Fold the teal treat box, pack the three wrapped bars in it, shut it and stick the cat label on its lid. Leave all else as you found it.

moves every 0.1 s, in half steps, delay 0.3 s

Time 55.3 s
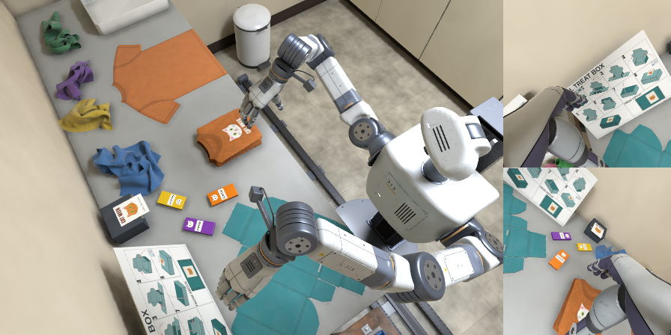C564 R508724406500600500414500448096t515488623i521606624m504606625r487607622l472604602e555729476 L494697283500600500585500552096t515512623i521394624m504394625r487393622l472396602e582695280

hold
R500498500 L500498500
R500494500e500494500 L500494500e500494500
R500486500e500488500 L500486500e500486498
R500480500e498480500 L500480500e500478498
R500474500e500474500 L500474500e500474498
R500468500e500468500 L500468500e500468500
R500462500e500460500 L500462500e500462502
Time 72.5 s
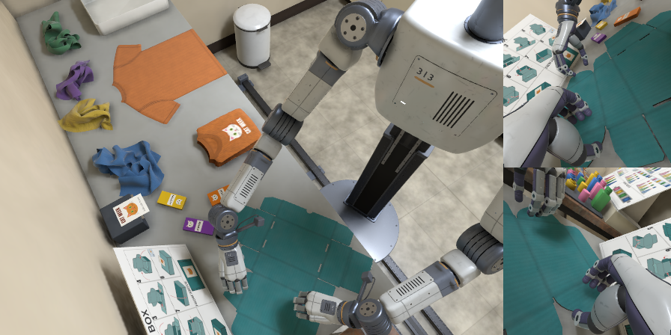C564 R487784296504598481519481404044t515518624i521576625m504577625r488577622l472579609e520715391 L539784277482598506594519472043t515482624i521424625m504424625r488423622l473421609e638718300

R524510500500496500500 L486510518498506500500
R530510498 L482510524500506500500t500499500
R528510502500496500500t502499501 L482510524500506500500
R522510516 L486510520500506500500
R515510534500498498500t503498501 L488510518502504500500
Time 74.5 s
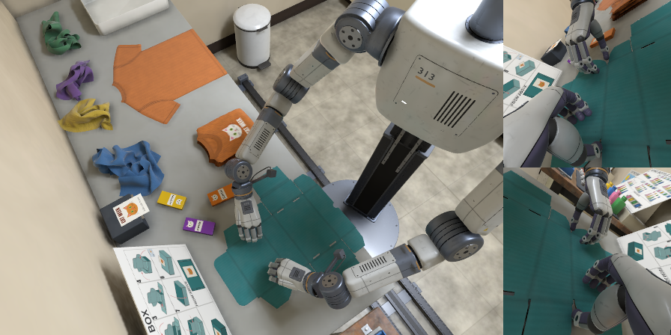C564 R498786339504598481522481404044t516517624i521576625m504577625r488577622l472579609e530718435 L521787302484598509585518451043t515482624i521424625m504424625r488423622l473421609e619715307

R496482506502500500500 L506480496502500502500t502500500i500499500m500499500r500499500l500499500e524502484
R520476494506492502500t499497500 L524460508502502506500t500502500
R548480479510480504500t499505499 L550452529504506510500t498502499
R566490471514472506500t500507499 L573464543508512514500
R571500467516470506500 L585482549508514516500
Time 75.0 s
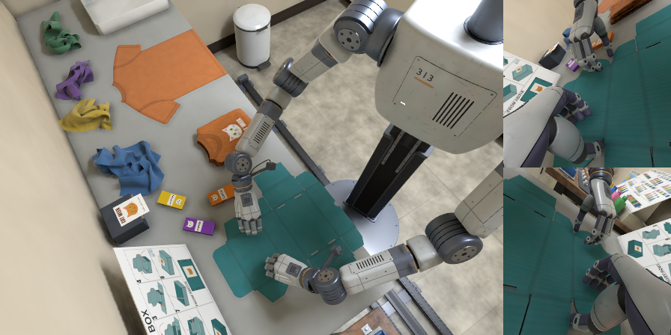C564 R497784342504598482522482404051t515510625i521576625m504577625r488577622l472579609e529716438 L520784304483598510585519451043t518482625i521423625m504423625r488422622l473421609e624717305

R571506465516470506500t500503500 L589492553508514516500t499501500
R567508467516472506500 L589492553510514516500
R550516473510482504500 L589492555510516516500
R532524478504492500500 L589492555508516516500
R516530488 L589492553508516516500
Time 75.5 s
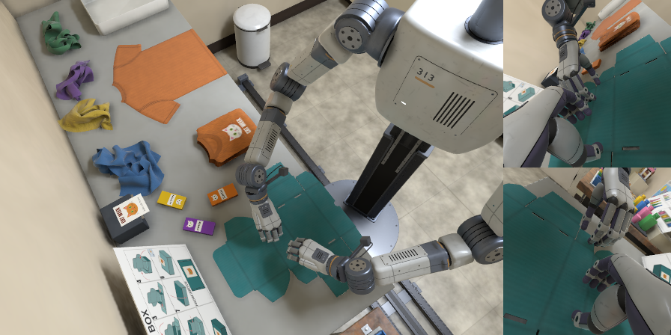C564 R515783334501600496547496412045t515517624i521576625m504577625r488577622l472579609e527718429 L540776316472594517576533443046t516484624i521423625m504423625r488422622l473420609e650723308

R504528496 L587492553510514516500
R498522502 L585498555510510518500
L581506557510506520500
Rt499504500i500499500m500499500 L569518557510496522500
Rt499508499i500497500m500498500 L557526557510486526500
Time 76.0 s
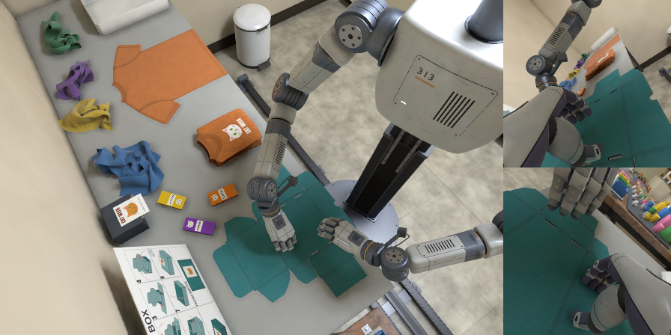C564 R521787330500600500552500414046t516516624i521576625m504576625r488577622l472579609e528719424 L564773332460587529561548437046t515484624i521423625m504423625r488422622l473420609e674722316

R498522506500500500500t500513499i500494500m500497500 L547534555510480526500
L539532549508478524500
L522522528504486516500
Rt499507499i500496500m500501500 L504508508502496506500
Rt499503499i500497499
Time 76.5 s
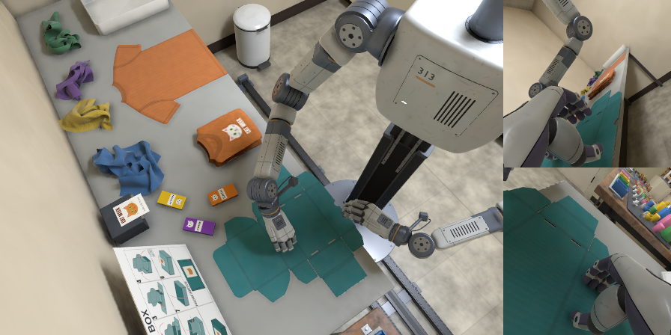C564 R521787330500600500552500415043t516517624i521576625m504574625r488577622l472579609e528720424 L580779347439573530553566448046t515484624i521423625m504423625r488422622l473420609e688719339

Rt499501500i500498500
Rt499500500m500501500
Rt499499500i499499500
L496502498
Ri499500500m500501500
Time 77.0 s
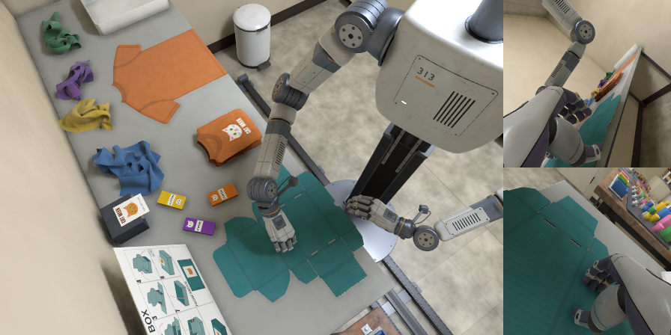C564 R521787330500600500552500414039t516521624i521575625m504574625r488577622l472579609e528720425 L582780349434569529552570451046t515484624i521423625m504423625r488422622l473420609e688719341

R498522506t499498501
Ri500500501 L496500498
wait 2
Ri500501500 L488540492
L480574484
L472556484
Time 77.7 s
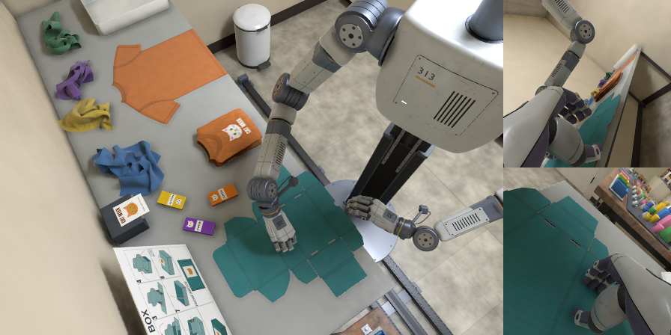C564 R521787330500600499552499415040t516520624i521575625m504576625r488577622l472579609e528720424 L582780349434569529552570451046t515484624i521423625m504423625r488422622l473420609e688720341

L470520488
L470502490
L472500490
L480500492
L490496496
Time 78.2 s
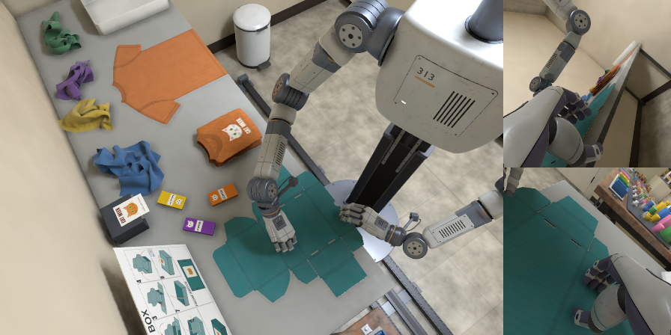C564 R521787330500600500552500415040t516520624i521575625m504576625r488577622l472579609e528720424 L576790346434569529552570451046t515484624i521423625m504423625r488422622l473420609e677724340

L494480498t498499500
L496462498e526490492
L492440496500500496500e536486485
L486424494502500492500t497498500e538486477
L480418490504498488500e533486464
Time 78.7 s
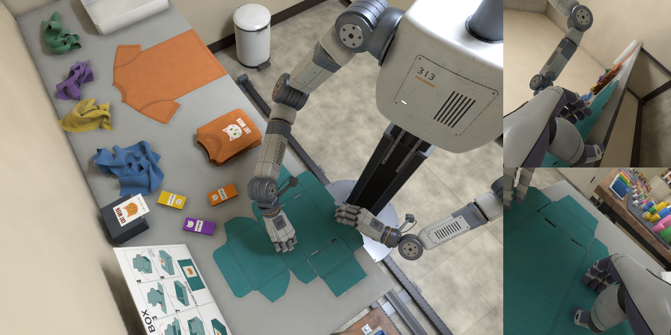C564 R521787330500600500552500415040t516520624i521575625m504576625r488577622l472579609e528720424 L574788345434570528552570451047t517485624i521423625m504423625r488422622l473420609e678724339

L472416486506498484500t498498500
L464418479506500482500t499498500
L458420475504500482500
L452428473504500484500
L446432469504498486500
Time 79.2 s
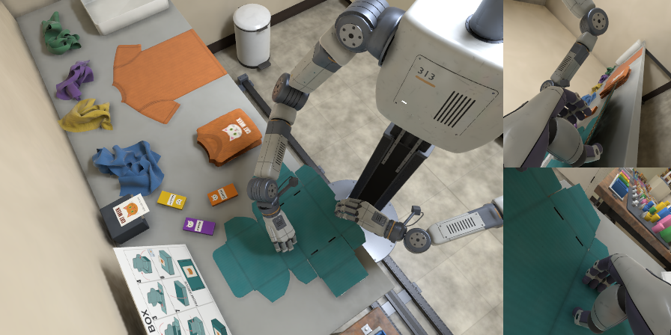C564 R521787330500600500552500415040t516520624i521575625m504576625r488577622l472579609e528720424 L570767343441575530560565453046t514484624i521423625m504423625r488422622l473420609e685720328

L442438467504500490500
L441444465502500494500
L446456467t500498500
L456468471
L472482484
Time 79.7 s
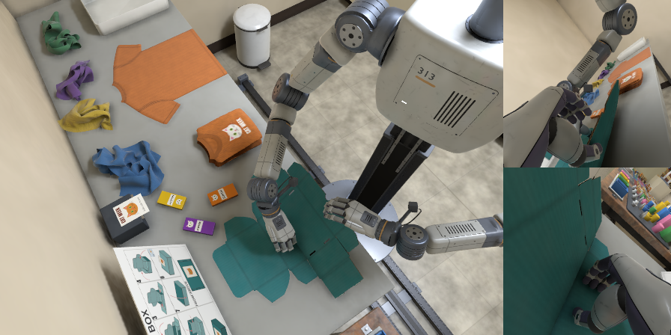C564 R521787330500600500552500414040t516520624i521575625m504576625r488577622l472579609e528720424 L557749336451581532567559455046t514484625i521423625m504423625r488422622l473420609e674721314

L492498496
L522520512
L544540527
L554554533t499499499
L552560533
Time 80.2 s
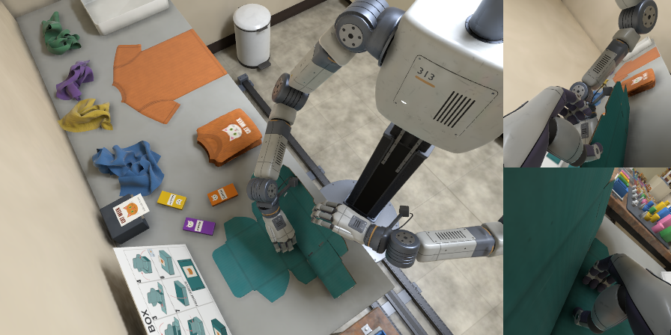C564 R521787330500600500552500414040t516520624i521575625m504576625r488577622l472579609e528719424 L550743332451581532568559455046t515483625i521423625m504423625r488422622l473420609e670721312

L546564529
R500516508 L542568525t499501500
R502480506 L536572521
R506440506 L530576518
R514424520498498500500t500498500 L520572514500498498500t500501500
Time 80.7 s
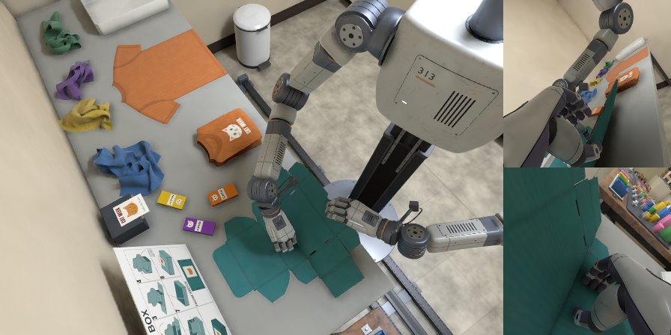C564 R521787330500600500552500414040t516520624i521575625m504576625r488577622l472579609e528720425 L564758340451581532568559455044t515482624i521423625m504423625r488422622l473420609e683720320

R523440546e501484556 L514572510498494496500
R525472554 L508558506
R514494532 L502528504
hold
R498502498
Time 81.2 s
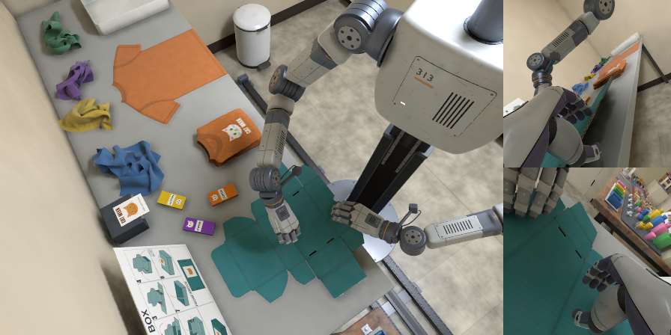C564 R525774337500600500553500415043t515518624i521576625m504576625r488577622l472579609e527716436 L571778344451582530570557457046t514484624i521423625m504423625r488422622l473420609e683721329

hold
hold
R514502530 L506520504498498498500
R521510552 L508538506498496498500
R517528546 L506530506
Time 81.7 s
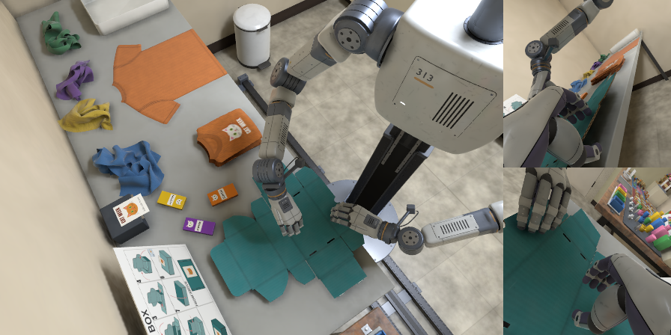C564 R526774339500600500553500415043t515517624i521576625m504576625r488577622l472579609e528716437 L570779344451582530570557457046t514484624i521423625m504423625r488422622l473420609e682721329

R510544524
R504554508
R502554502 L500502498
R500550500
R500542500
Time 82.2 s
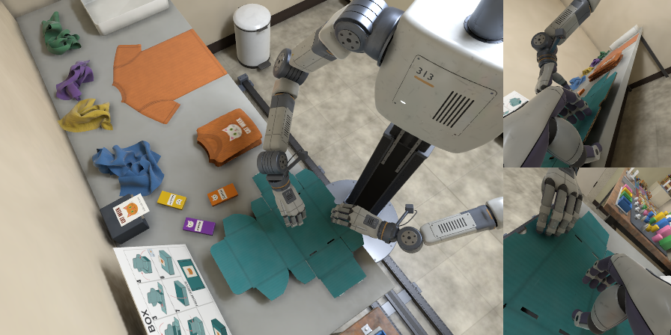C564 R529781348500600500553500415043t515517624i521576625m504576625r488577622l472579609e531714444 L572785345451583528571556458046t514484624i521423625m504423625r488422622l473420609e681722331

R502530504i500501500
Ri500501501 Lt500498500
Rm500501501 L494500496500500498500t500497500
Rt500501501i501502501
hold
